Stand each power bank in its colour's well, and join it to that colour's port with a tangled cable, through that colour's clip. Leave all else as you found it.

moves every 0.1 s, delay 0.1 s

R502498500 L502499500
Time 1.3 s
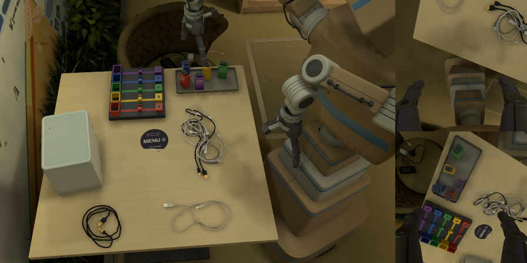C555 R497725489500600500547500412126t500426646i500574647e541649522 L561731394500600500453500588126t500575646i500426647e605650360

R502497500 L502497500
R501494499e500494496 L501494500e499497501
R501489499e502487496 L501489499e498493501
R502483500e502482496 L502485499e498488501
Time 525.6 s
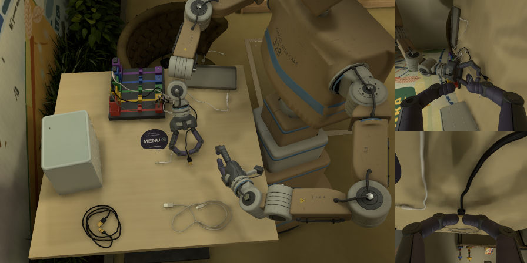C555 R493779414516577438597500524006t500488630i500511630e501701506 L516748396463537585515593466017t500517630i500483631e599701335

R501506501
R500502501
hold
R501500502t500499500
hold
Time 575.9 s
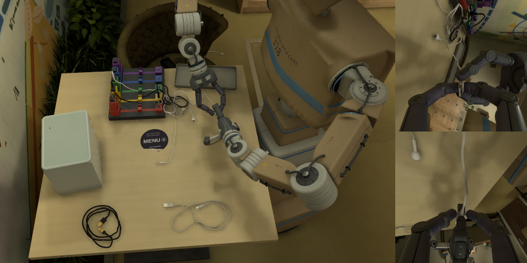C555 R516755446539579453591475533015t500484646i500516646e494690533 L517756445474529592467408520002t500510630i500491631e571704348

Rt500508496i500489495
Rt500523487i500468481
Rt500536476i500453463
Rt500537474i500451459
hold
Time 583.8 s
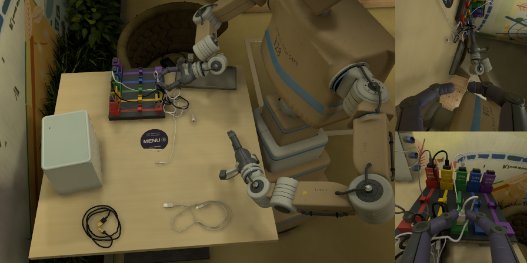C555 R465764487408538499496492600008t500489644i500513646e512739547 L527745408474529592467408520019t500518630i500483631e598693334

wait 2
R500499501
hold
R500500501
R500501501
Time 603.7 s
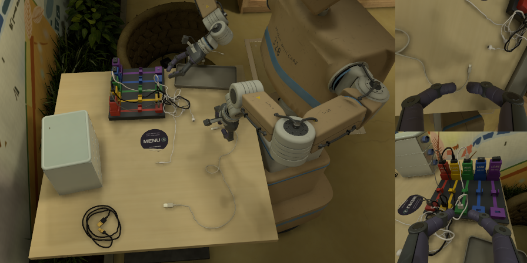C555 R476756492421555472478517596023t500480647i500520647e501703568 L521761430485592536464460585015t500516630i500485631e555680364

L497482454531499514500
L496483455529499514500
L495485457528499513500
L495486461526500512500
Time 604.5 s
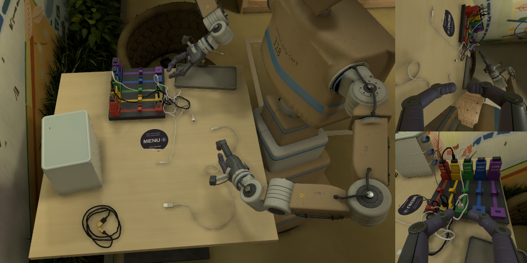C555 R476756492421555473478516596023t500480647i500520647e501703568 L516748400463538585486408535015t500516630i500485631e598700335

hold
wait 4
L500498501
hold
hold
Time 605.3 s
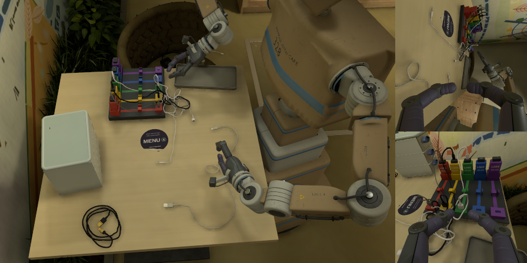C555 R476756492421555473478516596023t500480647i500520647e501703568 L516748399463537585485407534015t500516630i500485631e598700335

hold
Rt500498501i500502501
Rt500484504i500515504
Rt500468504i500535504
Rt500456500i500547500
Rt500461496i500540496
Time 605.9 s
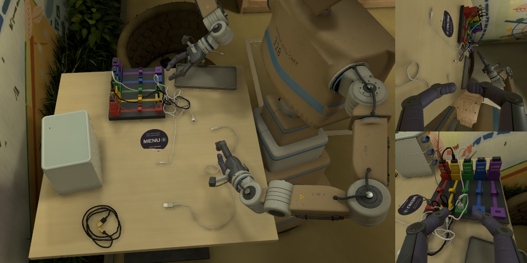C555 R476756492421555473478517596040t500471649i500528649e501703568 L516748399463537585485407534015t500516630i500485631e598700335

Rt500476495
hold
hold
hold
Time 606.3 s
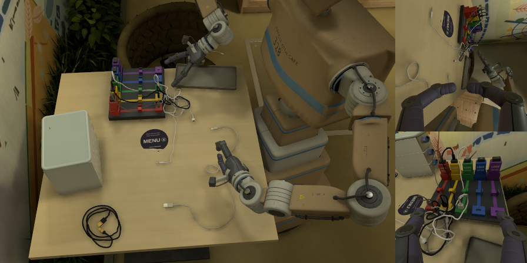C555 R476756492421555473478517596126t500426647i500573647e501703568 L516748399463537585485407534015t500516630i500485631e598700335

Rt500510500i500484500
Rt500522505i500470503
Rt500534506i500453501
Rt500533503i500461498
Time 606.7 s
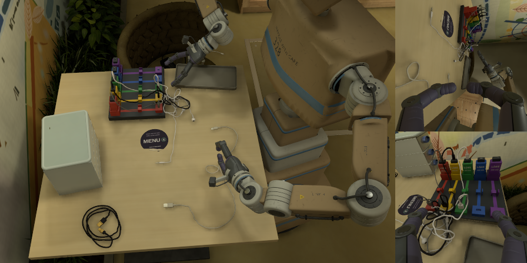C555 R476756492421555473478516596106t500436648i500559648e501703568 L516748399463537585485407534015t500516630i500485631e598700335

Rt500524500
Rt500515497
Rt500513495
hold
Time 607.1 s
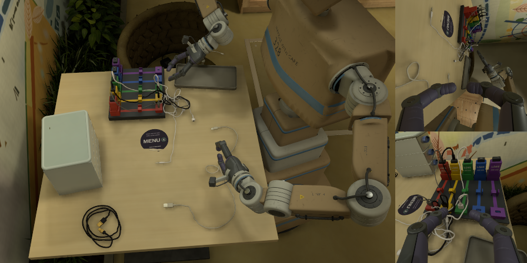C555 R476756492421555473478517596034t500470651i500521647e501703568 L516748399463537585485407534015t500516630i500485631e598700335

Rt500506497
hold
hold
R502500501499500500500
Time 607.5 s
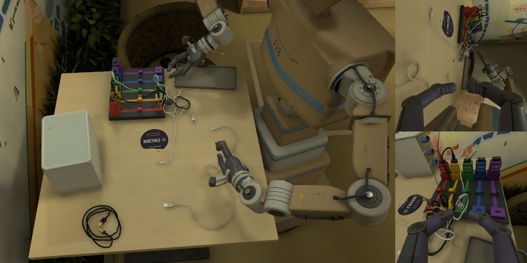C555 R476756492421555473478517596024t500480646i500520647e501703568 L516748399463537585485407534015t500516630i500485631e598700335

R502499499498500500500
R502497495496500500500
R502496490494500499500
R502496486492500499500
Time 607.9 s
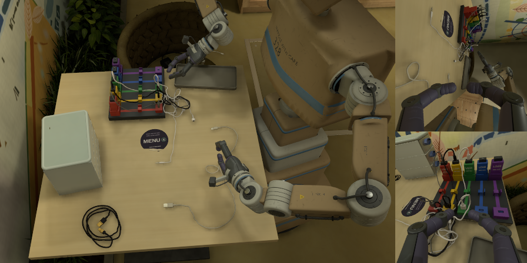C555 R476756490421554470478521595024t500480646i500520647e501703567 L516748399463537585485407534015t500516630i500485631e598700335

R503495481489499498500
R504493478486499497500
R506493475484499496500
R508492471483498495500
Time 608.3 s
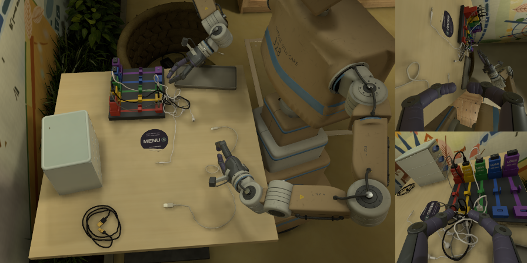C555 R477753481424551460479538590024t500480646i500520647e499703564 L516748399463537585485407535015t500516630i500485631e598700335

R510492468482497493500e496496487
R512492466481497491500e495494485
R514493466480497488500e495493483
R518494466481496485500e495493484
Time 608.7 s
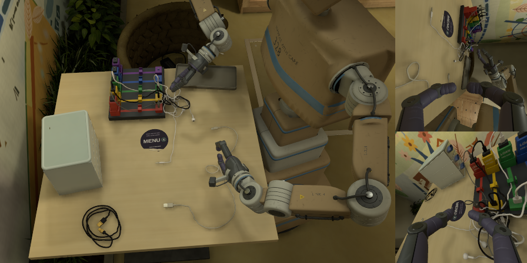C555 R481750465431545444482564575024t500480646i500520647e497700557 L516748399463537585485407534015t500516630i500485631e598700335

R519494465482496483500e496491482
R522496465482497480500e496490479
R523497468484497478500e497488478
R525500470487497475500e498488479
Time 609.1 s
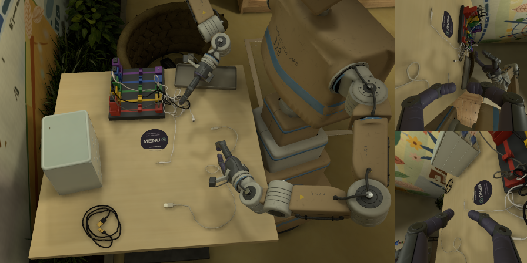C555 R489748448446544428499585553024t500480646i500520647e494696548 L516748399463537585485407534015t500516630i500485631e598700335

R526501472489499473500e498486477
R527502475492501471500e499485475
R527504478495502470500e500484475
R526506482498504469500e502486476
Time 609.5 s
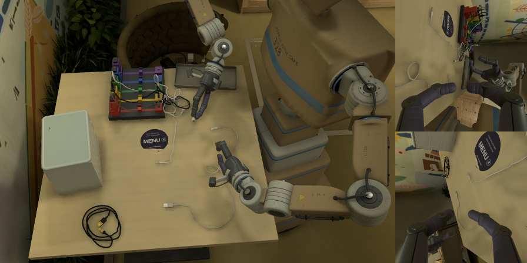C555 R501750436465550421534586539024t500480646i500520647e494691538 L516748399463537585485407534015t500516630i500485631e598700335

R524507487501507469500e503485476
R523508491504510469500e504484474
R521509494507513470500e506484474 Le497498500
R519509497509516471500e508485474
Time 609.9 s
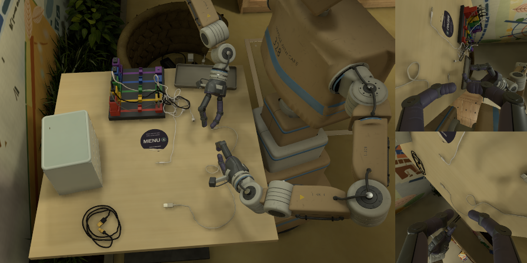C555 R511754430482563425572560533024t500480646i500520647e495685527 L516748399463537585485407534015t500516630i500485631e598700335

R516508501510518474500e509485476
R514508504511520476500e510486477 L501499502
R511506507512523478500e511487477
R509505509513525480500e511486480
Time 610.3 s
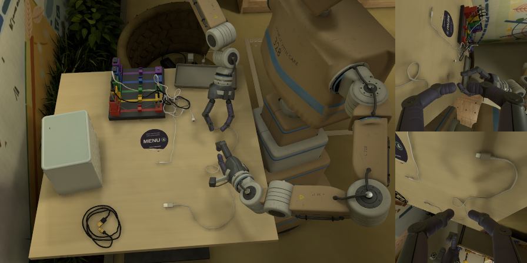C555 R518759430490579439596524515024t500480646i500520647e498678516 L516748399463537585485407534015t500516630i500485631e598699335

R508504510512526483500e511489481
R506502511511526487500e512490481
R505501512511527489500e513490481
R504500512511527491500e512491483
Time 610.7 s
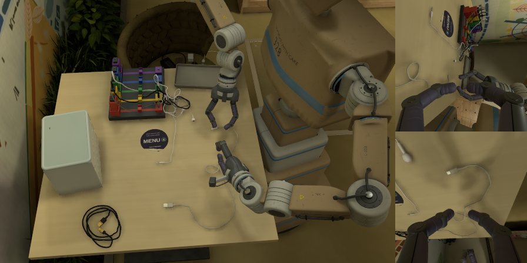C555 R521761434491589455599502483024t500480646i500520647e503673508 L516748399463537585485407534015t500516630i500485631e598699335

R503499512510526492500e512494484
R503497512508525494500e511493487
R502497512507523496500e511494488
R501496511506520498500e510495489
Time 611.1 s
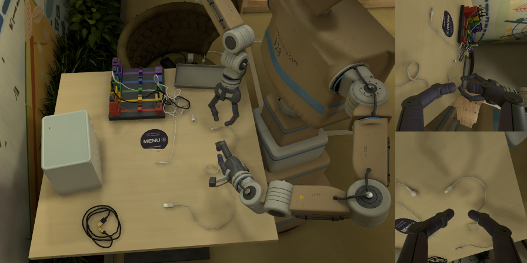C555 R522761439488595472584495446024t500480646i500520647e508669501 L516748399463537585485407534015t500516630i500485631e598699335

R501496510505519499500e509497490
R502496508504516499500e508497491
R502497507504513499500
R501497506503509500500
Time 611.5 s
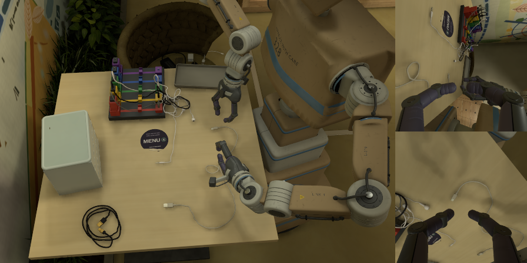C555 R522760444484598485564498423024t500480646i500520647e511667497 L516748399463537585485407534015t500516630i500485631e598699335

R501498505501506500500
R501499503500503500500
hold
hold
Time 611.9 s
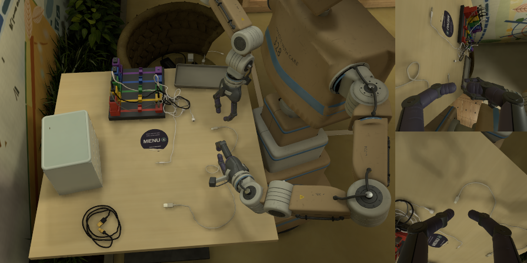C555 R522760445483598488557500418024t500480646i500520647e512667496 L516748399463537585485407534015t500516630i500485631e598699335

hold
hold
R500498501
R500498502
R500498502
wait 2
R501505501t500488496i500515491
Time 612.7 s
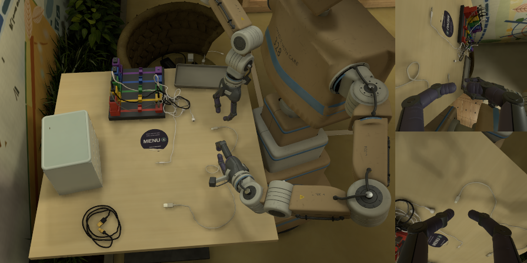C555 R522759445483598488557500418024t500480646i500520647e512666496 L516748399463537585485407534015t500516630i500485631e598699335

R501513502t500489491i500512484
R501520502t500490485i500510486
R501523501500501501500t500498488i500499492
R501520501t500502493i500493497
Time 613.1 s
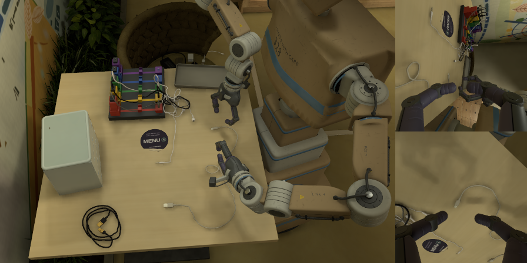C555 R522765445483598488557500418043t500470637i500529633e512670495 L516748399463537585485407534015t500516630i500485631e598699335

R500515501500500500500i500487499
R500508501t500502499i500488500
R501501502t500505499i500495500
Rt500513500i500495500
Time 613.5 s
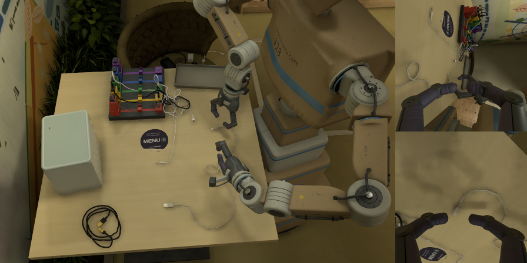C555 R522772445483598489557500418029t500472630i500518631e512676493 L516748399463537585485407534015t500516630i500485631e598699335

Rt500504499i500496498
Rt500510495i500482490
Rt500502500i500498500
hold
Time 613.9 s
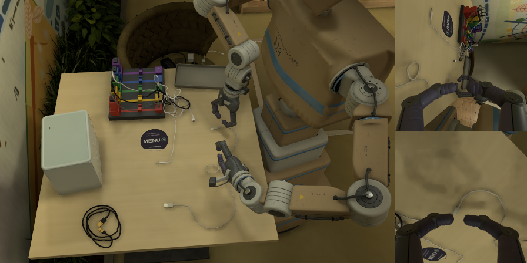C555 R522772445483598488557500418014t500481629i500512628e512676493 L516748399463537585485407534015t500516630i500485631e598699335

Rt500501503
R500501501500502500500t500504501i500502502
R500505501501505499500t500504498i500494498
R501508502501509497500t500507495i500487493
